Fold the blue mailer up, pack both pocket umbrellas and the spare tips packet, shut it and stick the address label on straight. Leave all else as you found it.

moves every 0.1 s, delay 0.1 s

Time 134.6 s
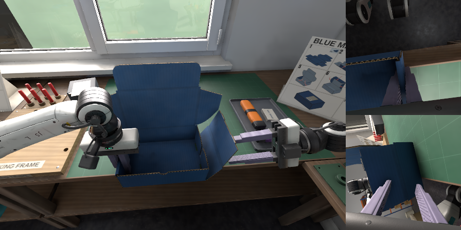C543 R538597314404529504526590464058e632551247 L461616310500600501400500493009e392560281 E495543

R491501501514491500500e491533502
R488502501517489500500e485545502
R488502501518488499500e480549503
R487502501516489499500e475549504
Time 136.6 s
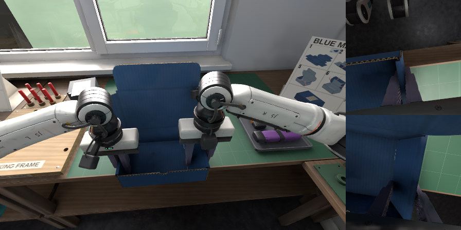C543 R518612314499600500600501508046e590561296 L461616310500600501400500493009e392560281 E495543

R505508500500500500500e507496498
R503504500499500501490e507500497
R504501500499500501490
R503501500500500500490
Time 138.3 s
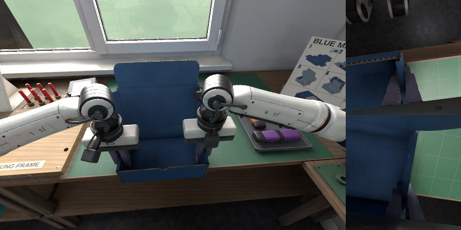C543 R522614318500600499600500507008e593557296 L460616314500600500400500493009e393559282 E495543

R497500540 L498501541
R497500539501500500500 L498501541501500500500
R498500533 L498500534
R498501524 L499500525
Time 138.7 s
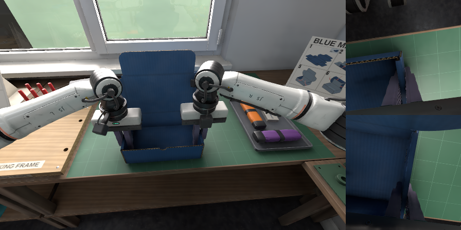C543 R521614335501600499600500507009e586555300 L460616331500600499400500494010e400557287 E495543

R499504514 L499500514
R499508505 L500500505
R500511500 L501504501
R500514500501500500513 L501507501501500500513
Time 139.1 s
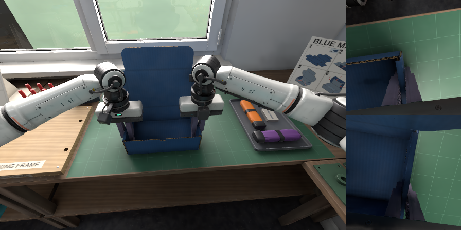C543 R521614342500600499600500507009e583554301 L459616338500600499400500493009e403556289 E495543

R500514500
R500512499 L501506501
R500507499 L501501500
R500497501500500501504 L501497500500500500505
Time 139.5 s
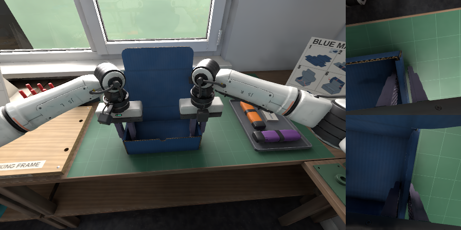C543 R521617342501600500600499507021e583555301 L459617338500600500400500493022e403556289 E495543

R500496501
R500497500500500500500 L500498500
hold
hold
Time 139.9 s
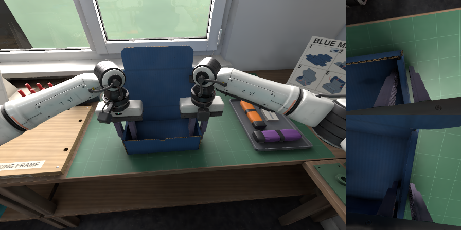C543 R521615341500600500600500507025e584554301 L460616338500600500400500493027e403556289 E495543

hold
R499479500 L499479500
R499459501 L498458501
R498452502 L499451502
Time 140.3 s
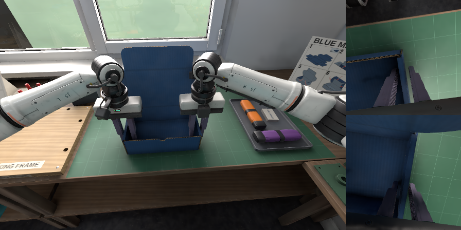C543 R520609341500600500600500507025e583553301 L459609338500600500400500493027e403554289 E495543

R497457504e494471506 L501458504500500500500e502470505
R493471507e490475505 L506472508e507474507
R489487509 L510486511
R488500509 L511499511
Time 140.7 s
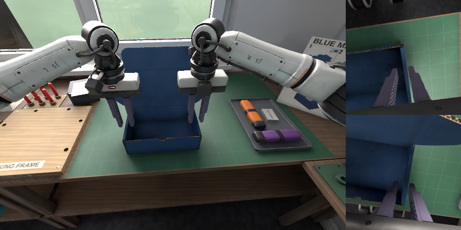C543 R518593344500600500600500507025e581542304 L461594341500600500400500493027e404543292 E495543

R489507508 L509507510
R493511505 L506511506
R497513502 L503513502
R500511500 L500512500
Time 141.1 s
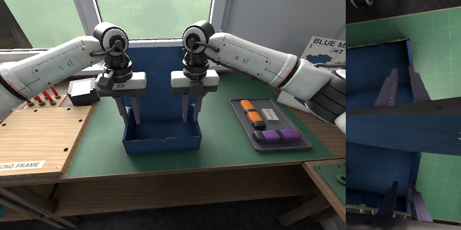C543 R514597347500600499600500507025e575542305 L464597344500600500400500493027e410542294 E495543

R500510500 L499510500
R500510500 L499510500
hold
R501510500
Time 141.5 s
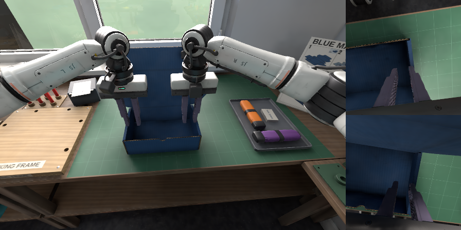C543 R514597347500600501600500507025e575543306 L464598344500600501400500493027e410543295 E495543

hold
hold
hold
R500497500 L500496500
R503484500 L499483500499500499506
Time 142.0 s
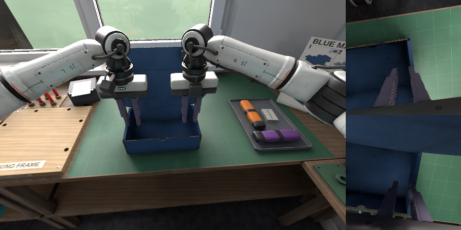C543 R514597347501600501600499507025e575543306 L464598344500600500400500493027e410543295 E495543

R514476501 L496472500500498499500
R527477501500501501500e523485495 L493470499500495499500e495477498
R542484500501508501500e536483489 L491473500498486497500e491472496
R552488499502515502538 L489474501496477495500e492477496
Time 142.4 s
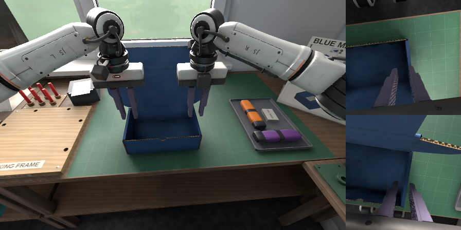C543 R520589347500600500600500506025e580538304 L463588344501600500401501490031e409537294 E495543

R554494496502523503500 L488475502495473495500e494485496
R553500494502530504500 L486477503494472495500e493491495
R552502494503533504500 L484478504495472494500
R552503493503533504500 L483479504495472494500
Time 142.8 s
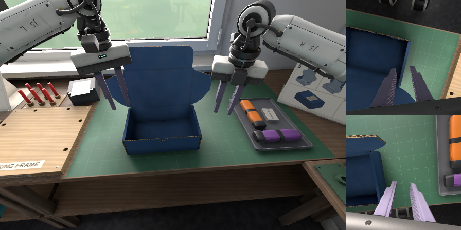C543 R543586345496600505596505473042e601537294 L457577345509599494412505453033e405529292 E495543

R551504493503532504500 L483480505495473495500
R551504493503532504500 L483480506495473495500
R551504493503533504500 L482481506495472495500
R552503494503533504500 L482481507495472495500
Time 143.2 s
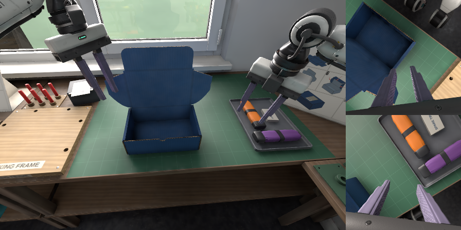C543 R566588342494599513571513430063e618539278 L450568347521598493440507420033e401527290 E495543

R552504494503532504500 L483483510495473495500
R551505494503532504500 L484485514495473495500
R548513495503529503500 L487491520495472494500
R543522498503524502500 L491497525496474495500
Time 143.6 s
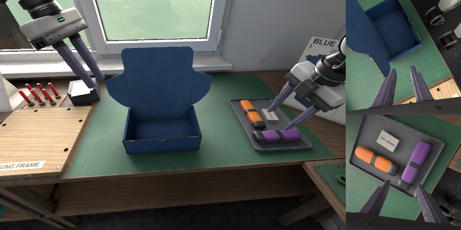C543 R589590339496598521527521406063e629539261 L442560352531595496479503402033e399524288 E495543

R528530501502514501500 L494502527497483497500
R512532504 L497504526499492499500
R503521504500500500500 L499503517
L499502506
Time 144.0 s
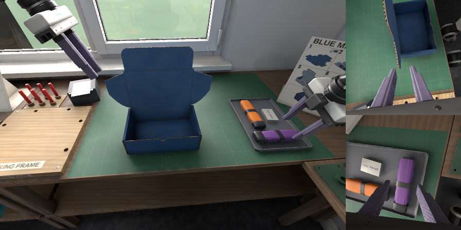C543 R602601339499597524504524403063e631541253 L439560363537593500507498400033e408522292 E495543

hold
R499499500
hold
hold
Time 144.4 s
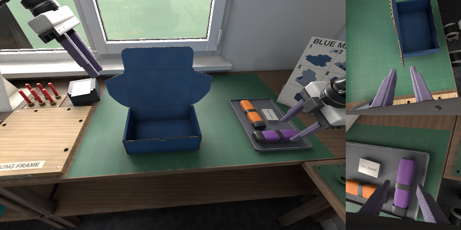C543 R602603339499597524505524403063e631541253 L439560364536593501507498400033e410521293 E495543

R498509501 L500500500
R496519503
R497523504
R499520504500500500494
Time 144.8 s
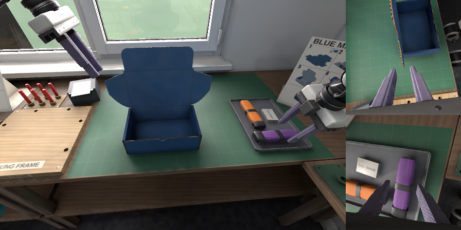C543 R601607340499597524505524403063e631542254 L439560364536593501507498400033e410521293 E495543

R500512502
R499504501500500500494
R499500500500500500494
R500500500
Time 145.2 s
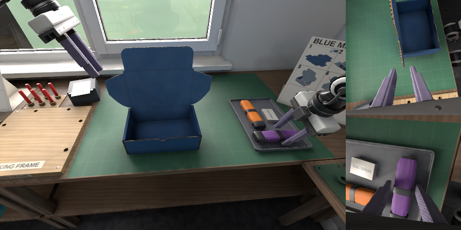C543 R600613341499597524505524403057e631543256 L439560364536593501506498400033e410521293 E495543

R501500500500500500494
hold
R500500500500500500494
hold
R500500500500500500494
R500499500
R500494500
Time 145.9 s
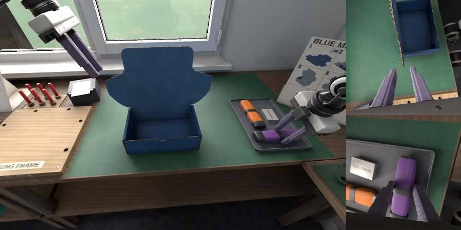C543 R601613341499597524505524403046e631543255 L439560364536593501506498400033e410521293 E495543

R500486500
R500475500
R499466500
R496462500e500490504
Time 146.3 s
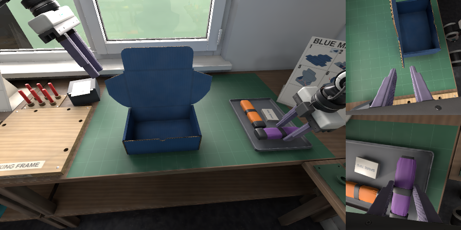C543 R601607341499597524505524403046e631542255 L439560364536593501506498400033e410521293 E495543

R493465499
R495478500
R498493500
hold
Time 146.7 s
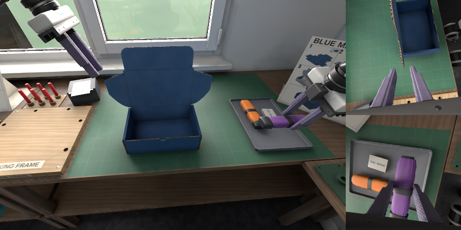C543 R599593341499597524505524403046e630539257 L439560364536593501506498400033e410521293 E495543

hold
R474497498
R448494496
R438493495
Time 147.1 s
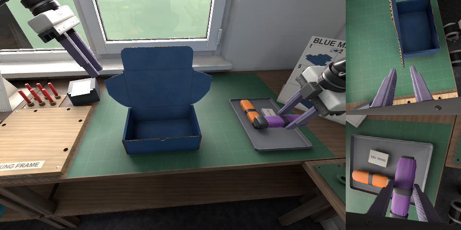C543 R591592340499597524505524403046e629539259 L439560364536593501506498400033e410521293 E495543

R438493495
R439493495
R439494496500499501500
R439495499e471497536
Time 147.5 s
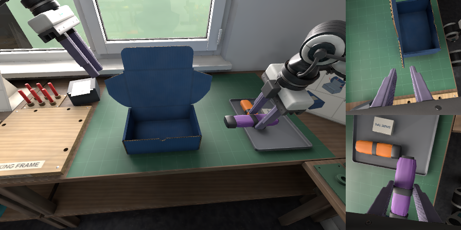C543 R564589338499597524505524403046e622540273 L439560364536593501506498400033e410521293 E495543

R439496502e464495538
R439498506
R439499509
R440499511
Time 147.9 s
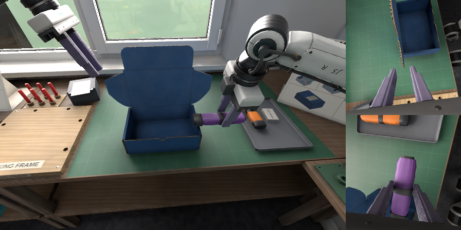C543 R537588340499597523506523403046e606538290 L439560364536593501506498400033e410521293 E495543

R440500511501499501500
R440500511
R441501511
R443509512
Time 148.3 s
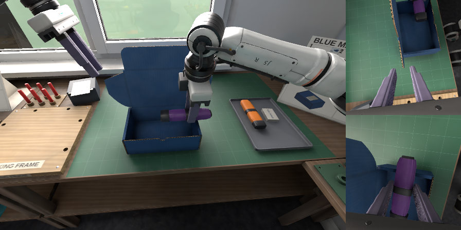C543 R510588346499597523506524403046e583538303 L439560364536593501506498400033e410521293 E495543

R448520513
R462537514
R477549515
R489546513
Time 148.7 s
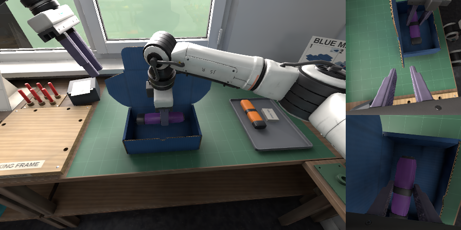C543 R491600351499597524506524403046e562540307 L439560364536593501506498400033e410521293 E495543

R496536509500499501510
R500520505
hold
R501501501501500500500
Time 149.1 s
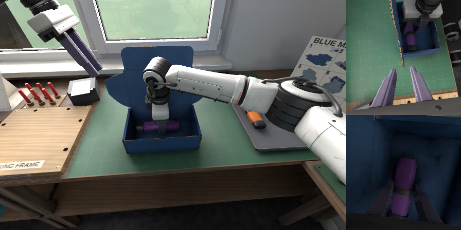C543 R488612355498597523506524403048e557548307 L439560364536593501506498400033e410521293 E495543

hold
hold
hold
hold
R500487497
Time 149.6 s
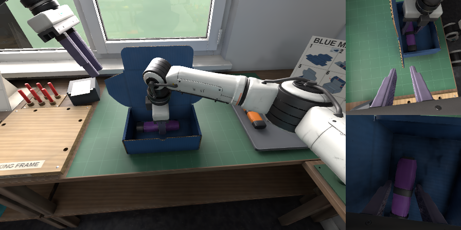C543 R489613355498597524506524403056e558548306 L439560364536593501506498400033e410521293 E495543

R500473493
R501467491
R504467491
R517464491499503500500
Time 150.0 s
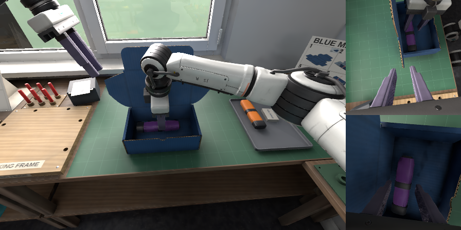C543 R489601352498597524506525403056e559543307 L439560364536593501506498400033e410521293 E495543

R532464491499507501508
R548476496499516504500
R557490501498526506500
R561497503498530506500
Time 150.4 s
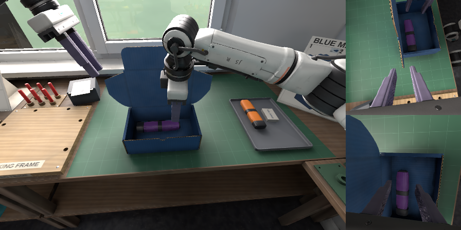C543 R505589349498597524488524404057e572538306 L439560364536593501506498400033e410521293 E495543

R561498503498531506500
R561498504498531506500
R560499506499530506500
R559500512499530506500
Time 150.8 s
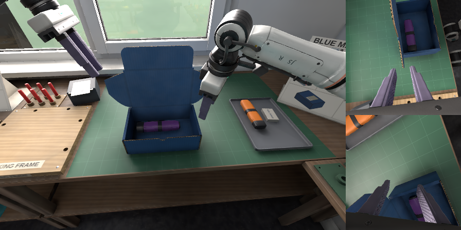C543 R532588350499597523443518420064e593539299 L439560364536593501506498400033e410521293 E495543

R557501519498530507500
R555502525498530507500
R554502527499530506500
R554502528499530506500
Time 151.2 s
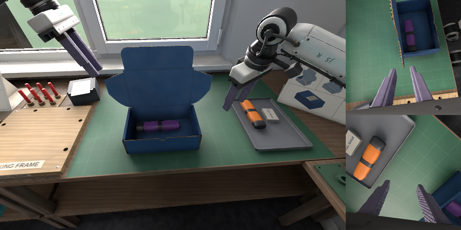C543 R557588359499598521412509453064e605541291 L439560364536593501506498400033e410521293 E495543

R553504528499529506500
R548514527500523504500
R541524525500516502500
R526530518501509501500
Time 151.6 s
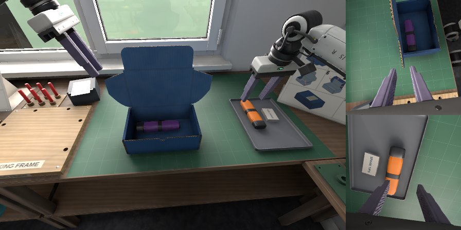C543 R579592370498598520400500491064e608542289 L439560364536593501506498400033e410521293 E495543

R509531510
R501519504
R499506502500499499500
hold
